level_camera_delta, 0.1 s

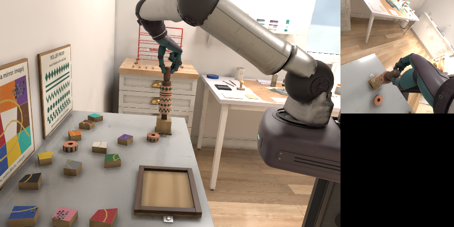R 7 191 1073, -1 100 0, 87 1 49, 19, tips 14 30 124, 24 66 125, 5 62 125, -10 43 56, -22 41 51. Base. Camera 453, 3 33 94, 100 -9 0

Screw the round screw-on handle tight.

R500501499499569499485t503513496i499492497m501496498r500500500l500500500 B500500500
